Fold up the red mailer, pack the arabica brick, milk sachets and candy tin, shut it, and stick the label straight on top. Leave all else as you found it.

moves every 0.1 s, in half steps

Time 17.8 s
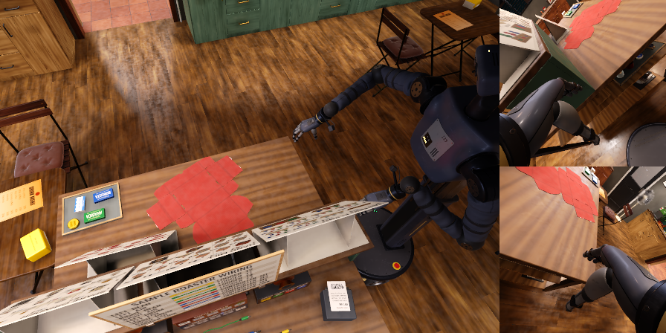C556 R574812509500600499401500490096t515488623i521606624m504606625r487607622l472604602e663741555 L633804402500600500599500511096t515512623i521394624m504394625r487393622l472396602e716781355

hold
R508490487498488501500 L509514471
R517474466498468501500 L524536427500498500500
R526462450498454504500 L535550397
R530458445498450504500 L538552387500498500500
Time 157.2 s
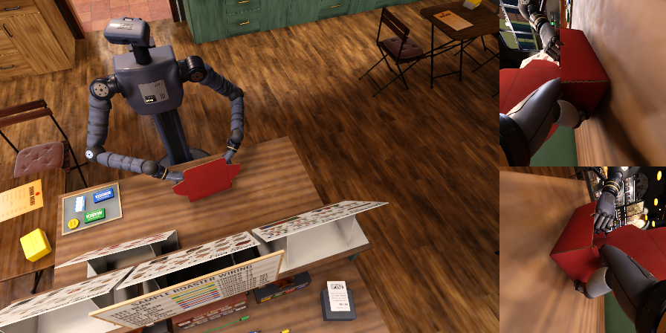C556 R413837445535583457591482539018t516529624i521563625m504563625r487563621l473561609e299798476 L466837466523571433590511542004t516461623i521443624m504441625r488439622l472437609e476800584

Rt499504500i500501500m500501500l500499500
hold
Rt499504501r500501500l500499500
Rt500503501
Rt501502500i500498500
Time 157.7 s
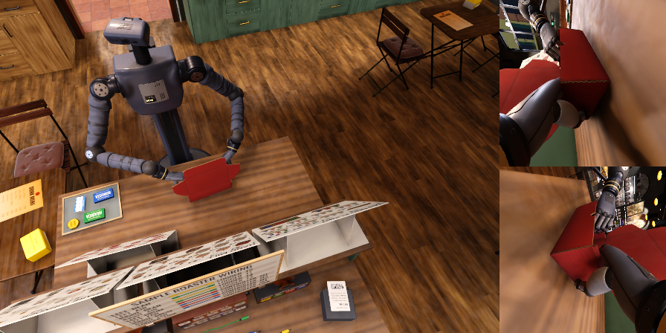C556 R413837445535583457591482538017t515532625i521565625m504565625r488565621l472562610e299798476 L466837465523571433590511542004t516461623i521443624m504441625r488439622l472437609e476800584

Rt501509497i500494498m500497499
Rt502514494i500491497m500495498r500499500
Rt501514494
Rt501514495i499491498m500495499l500496499
Rt501512496i499492498r500498500
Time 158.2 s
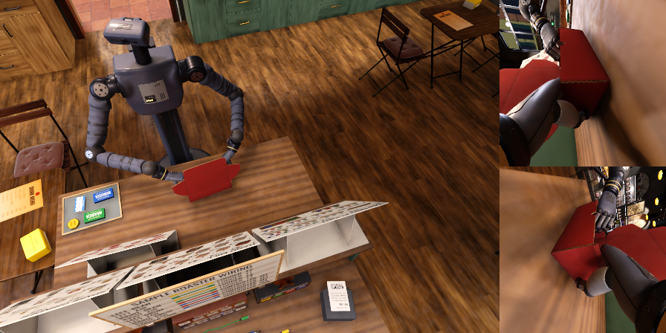C556 R413837445534583457591483538012t515535623i521562625m504563624r488564621l472562610e299798476 L466837465523571433590511542004t516461623i521443624m504441625r488439622l472437609e476800584

R499506496499500498500
R499512496493502497500l501496499
R498518497489504495500t502513496r500498500 Ll502503499
R499520498487504495500
R499520498484504494500
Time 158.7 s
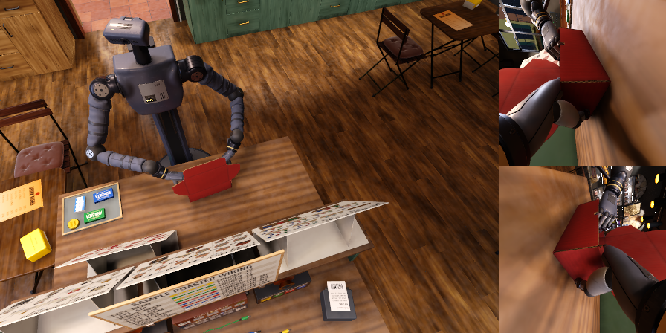C556 R413837444536579450591483538011t515535623i521560624m504561624r488562622l472562609e299800478 L466837466523571433590511542004t516461623i521443624m504441625r488439622l473437609e476800584

R497524500481504494500r500498499l501498500 Ll500502500
R497528500479502491500r500498499
R497532502476502490500
R497536502477502492500
Rl499497499
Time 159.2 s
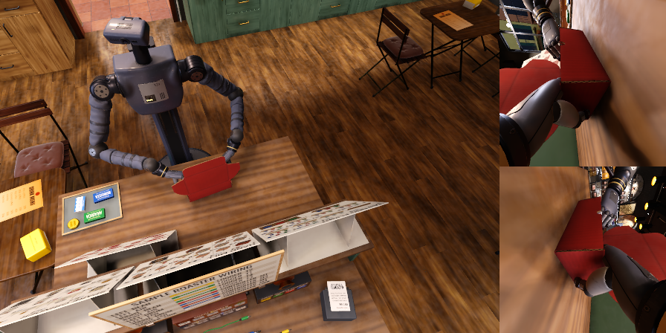C556 R413837444537571441592482536007t518535623i520556623m504559624r488561621l473562610e298804485 L466836466523570432590511542004t516461623i521443624m504441625r488439622l472437610e476800584

hold
R497534502
hold
hold
Rt500508498i500499500l500499500 L498526501491506504500t502481492i499508497m500504498r500502500
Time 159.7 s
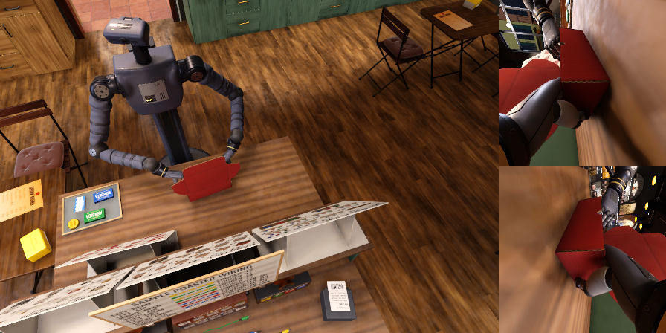C556 R413837444537572441592483536007t517535623i520556623m504559624r488561621l473562610e298804485 L466836466523570432590511542004t516461623i521443624m504441625r488439622l472437610e476800584

R497532502t500501500i500499500 L499534506487508509500t500497499i500501500m500501500r500501500l500501500
Rt500499500i500501500m500501500r500501500l500501500 L500536507487508506500t500501500i500498500m500498500r500499500l500499500
Rt500498500i500503500m500503500r500503500l500502500 Lt501501499i500496500m500497500r500497500l500497500
Rt500497500i500505500m500505500r500505500 Lt500501499i500495500m500495500r500495500l500495500
R497532500t500493500i500508501m500508501r500507500l500508500 L502540506497502510500t499505500i500493501m500493501r500493500l500493500
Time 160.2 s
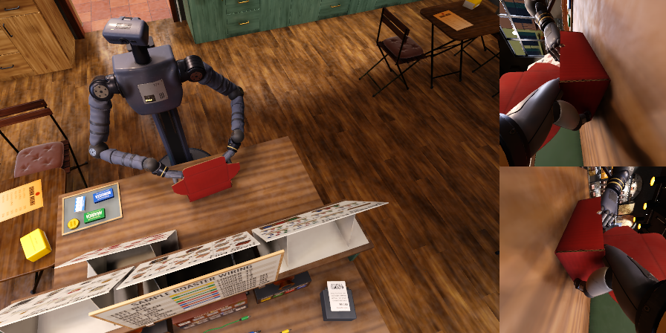C556 R413837444537571440592482536014t517532624i521559623m504562624r488564621l473564610e298805486 L466836465521566428592512538013t517466623i521440624m504437625r488435622l472433610e477799585

R497524500493496500500t499485500i500515501m500514501r500513501l499516499 L500532507502502513500t498516500i500485501m500486500r500490500l501489500
R498516501498494504500t499487501i500514502m500512501 L500524507509502516500t498518501i500486501m500487500r500490500l500489500
R497506500499494506500i500511501r500508500 L501512504508502514500t499513501i500489501m500491500r500491500l500492499
R499496498501494504500m500504501r500503500l500502500 L502500503504504509500t500505500i500495500r500495500
R500488500503496505500t499498500m500502500 L502488499502508503500
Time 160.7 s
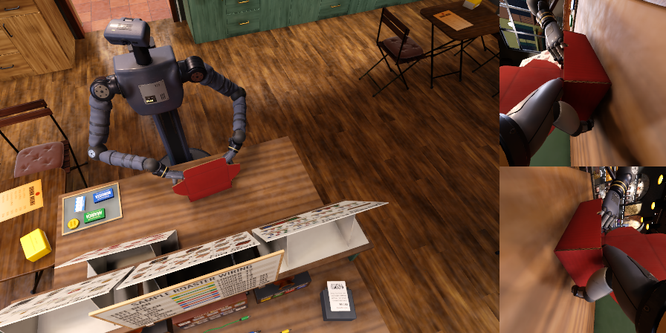C556 R413836444534576445592486538044t516518625i521576625m504576625r487577621l472580609e299803482 L466837466516576437591514540045t515483624i521424625m504424625r488423622l472421609e480798583

R502482499505496504500i500501500 L499482498506506501500l500499500
R502488499504498502500 L499488498503504500500
hold
L500500500
L500500500500500500500
hold
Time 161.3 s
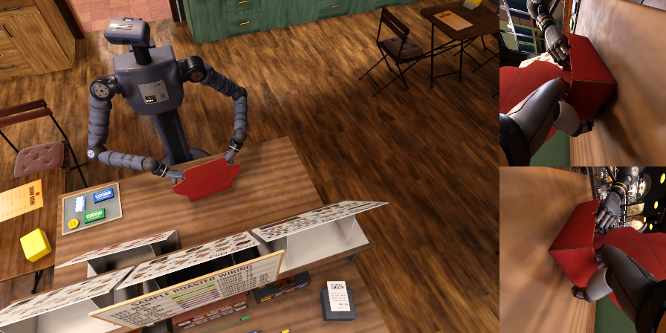C556 R413834444534578447591486538045t515517624i521576625m504577625r487577622l472579609e299801479 L466835466514577438591514538045t515483624i521423625m504424625r488423622l472420609e482796581

hold
hold
hold
R498500501 L500500503
L498498504
R498500501 L498498504
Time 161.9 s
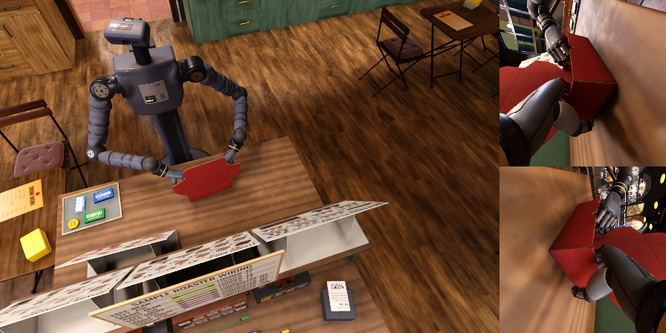C556 R413834444534578447591486538045t515517624i521576625m504577625r487577622l472579609e299801479 L466834466514577438591514538045t515483624i521423625m504424625r488423622l472420609e482796581

hold
hold
R500496500501498502500t500499500i500502500m500501500r500501500l500501500 L498496501503500500500
R500470503510498510500t500491500i500510500m500509500r500510500l500509500 L497472502514502500500
R502442506518498519500 L498446504526502499500
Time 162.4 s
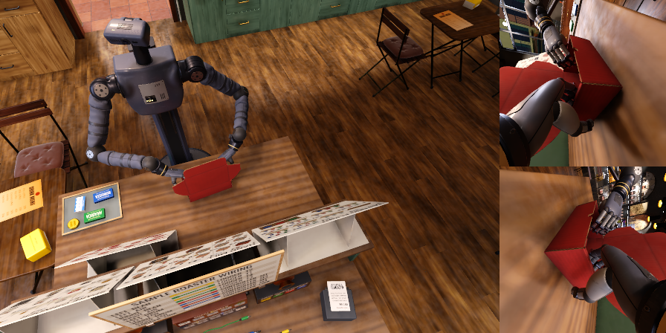C556 R412830445530582451592489538054t515512625i521582625m504582625r487582622l472585609e299799477 L465830467514581443592511538045t515483624i521423625m504424625r488423622l472420609e484794580

R500430507523500523500 L501432504532500500500
R496432508522502521500 L503434508533500501500
R483442507516510516500 L512442514530498501500
R469452508510520507500 L523448518526496502500
R453466509500532497500 L535460522521494505500
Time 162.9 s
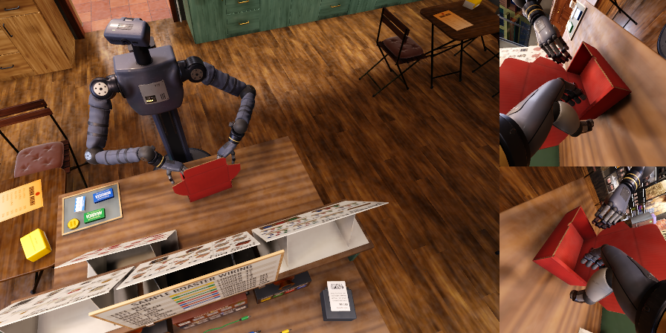C556 R407815447515591462596496528063t515508624i521586625m504586625r487587622l472588609e304793468 L469815471514593467591501542045t515483624i521423625m504424625r488423622l472420609e494785571

R440478508495542489500 L547468525516490506500
R426488503490548485500 L558478530513488505500
R415494494488552484500 L563482534511488505500
R407500483494554487500 L566486534511486505500
R399502471499554491500 L564486531511486505500
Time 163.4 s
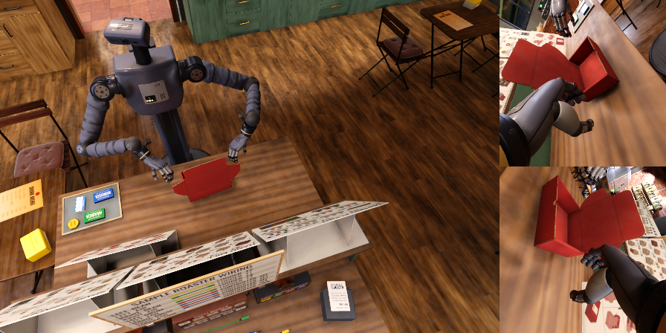C556 R385812445506587451597484483063t515508624i521586625m504586625r487587622l472588609e286798483 L484810480512597479585501552045t515483624i521423625m504424625r488423622l472420609e499775577

R391506457505552497500 L541492520
R384510447509552499500 L515498507
R381510442512552499500
R379510443512552499500
R379510443513550501500
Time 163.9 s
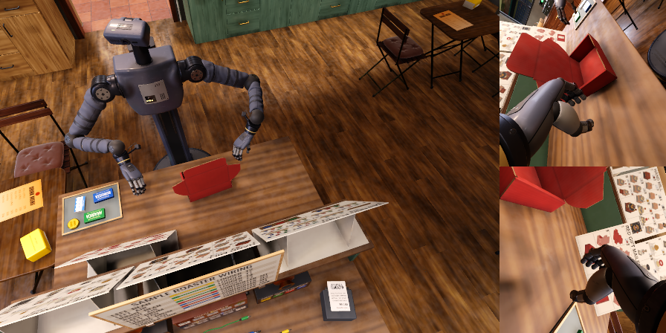C556 R354815432487591461578485439063t515508624i521586625m504586625r487587622l472588609e270792494 L488809482512597481584501554045t515483624i521423625m504424625r488423622l472420609e500773579

R381510442514550500500e463476521
R380508441514552500500e470478516
R381510442513552498500
R385512444512546499500
R391516450510540500500 L500500500
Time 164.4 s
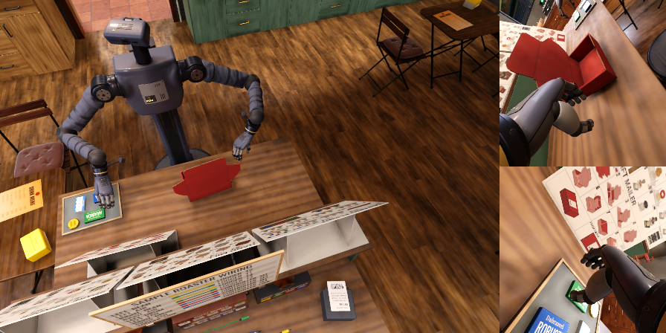C556 R322818417475595482543494410063t515508624i521586625m504586625r487587622l472588609e261786498 L488809482512597481584500554045t515483624i521423625m504424625r488423622l472420609e500773579

R401522457507530500500
R415528467504518502500
R433532474501508502500
R447530481
R465522488
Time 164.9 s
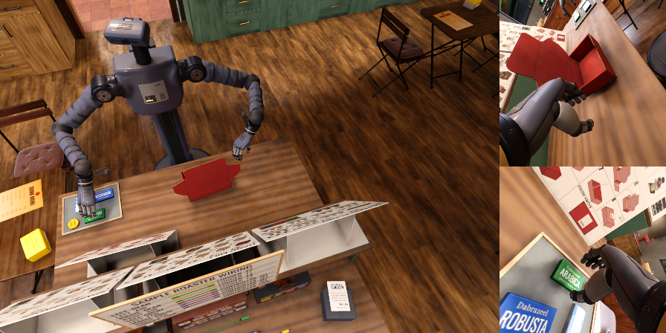C556 R303825410474596487532497405063t515508624i521586625m504586625r487587622l472588609e256781501 L488809482512597481584500554045t515483624i521423625m504424625r488423622l472420609e500773579

R478514493
hold
R497502500
hold
hold
R497520495500502500500
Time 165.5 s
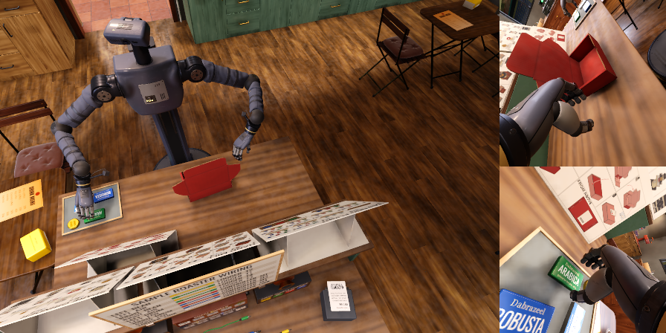C556 R301827409473596487532496405063t515508624i521586625m504586625r487587622l472588609e256780502 L488809482512597481584500554045t515483624i521423625m504424625r488423622l472420609e500773579

R494540492
R495546493
R497540500
R497526507
R496514512
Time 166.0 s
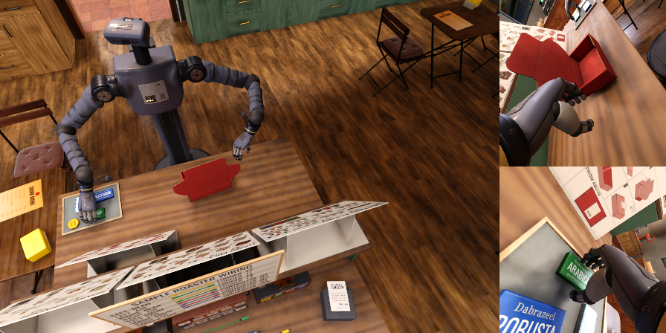C556 R300836409473596488532496405063t515508624i521586625m504586625r487587622l472588609e258785503 L488809482512597481584500554045t515483624i521423625m504424625r488423622l472420609e500773579

R496508512
R497506507
hold
hold
Rt500505500i500495500m500496500r500496500l500495500
Rt500506500i500494500m500495500r500495500
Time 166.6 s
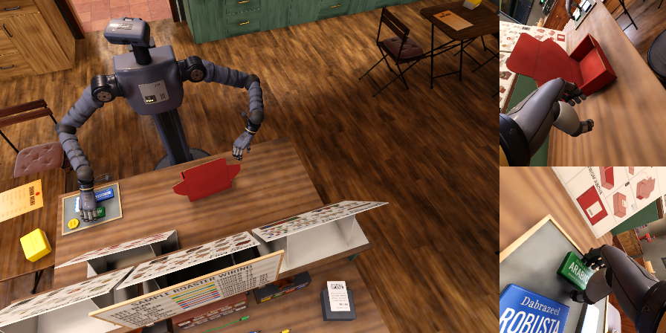C556 R299837410473596488532496405060t515509624i521584625m504584625r487585622l473585609e258785505 L488809482512597481584500554045t515483624i521423625m504424625r488423622l472420609e500773579

Ri500494500r500495500l500495500
Rt501505500i500495500m500495500r500495500l500495500
Rt501499500i501500500m500495500r500495500
Rt501503500i500499500m499500500r500495500l500496500
Rt501511499i500496500m500499500
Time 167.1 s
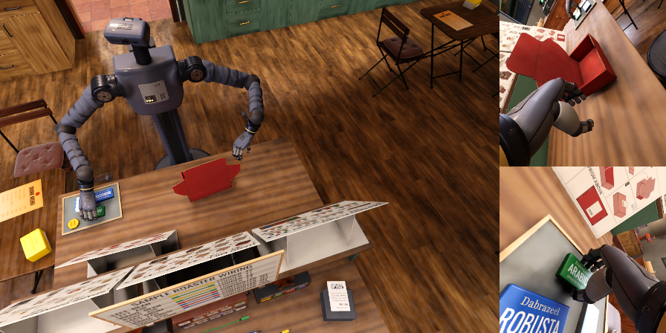C556 R299837410473596488532497405054t515511624i521580625m504580625r488577622l473579609e258784504 L488809482512597481584500554045t515483624i521423625m504424625r488423622l472420609e500773579

Rt501518498i500492500m500498500
Rt501518497i500491499m500497499
R500490500t501517498i500488499m500494499r500497500l500498500
R504476502t501517498m500493499
R523458508l500498500
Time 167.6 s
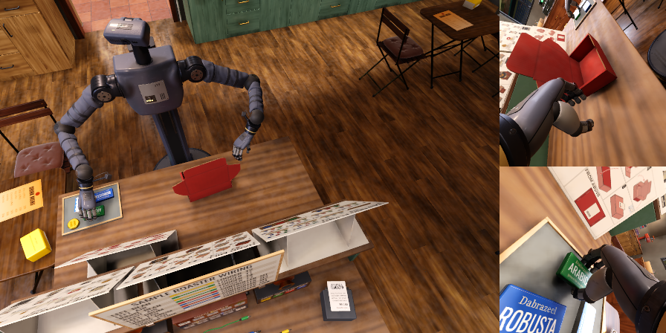C556 R300834411473596487532496405051t515514624i521580625m504580625r487575622l473577609e257784504 L488809482512597481584500554045t515483624i521423625m504424625r488423622l472420609e500773579

R546450516
R566450524500492500500
R581458531500482500500
R595470541500470500500
R607478547502462499500
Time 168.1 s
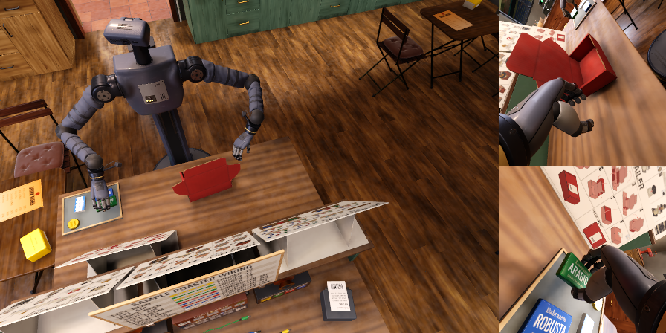C556 R321823419476595483546496412051t515514624i521580626m504580625r487575622l473576609e259785501 L488809482512597481584500554045t515483624i521423625m504424625r488423622l472420609e500773579

R612482551502458499500
R615484551500456500500
R615484551500456500500
R613482552502456499500
R612482551502456499500t500518498r500498500
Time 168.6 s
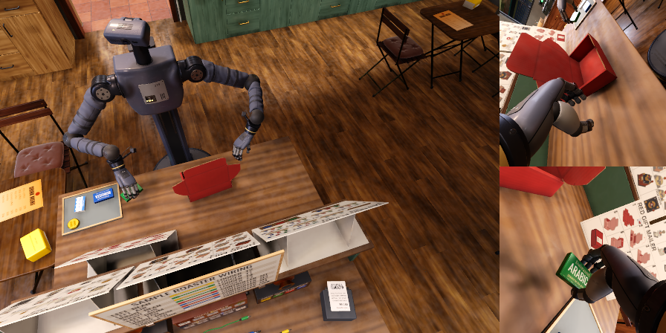C556 R351819432484596475577497437051t515514624i521580626m504580625r487575622l473576609e268791493 L488809482512597481584500554045t515483624i521423625m504424625r488423622l472420609e500773579

R612484551500456500500
R613484550500456500500
R613484550502456499500
R611486546502458499500
R612488543500460497500
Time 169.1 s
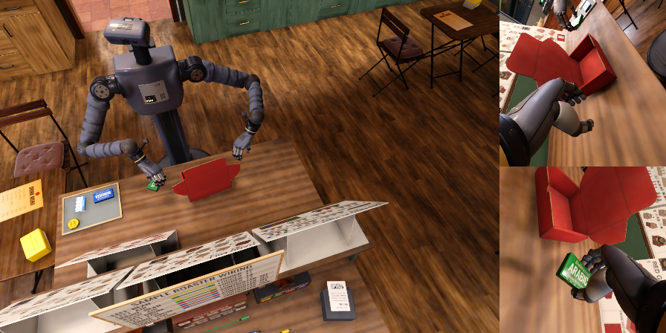C556 R379815444493596471595497468051t515514625i521579626m504580625r487575622l473576609e287798483 L488809482512597481584500554045t515483624i521423625m504424625r488423622l472420609e500773579

R610490537500462497500
R608494531502464499500
R606498525500466500500t500517498i499490499
R607500523500466500500
R605502521500468497500
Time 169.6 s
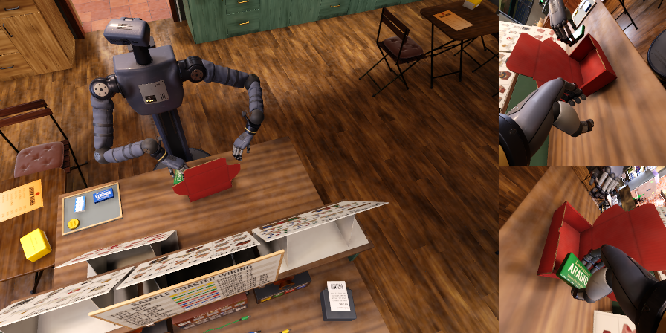C556 R411814453504596471600497504051t515513625i521579626m504580625r487575622l473576609e311799473 L488809482512597481584500554045t515483624i521423625m504424625r488423622l472420609e500773579

R605502516500468497500
R605504516499468498500
R605504516499470498500
R604504515502470499500
R598504514502472499500
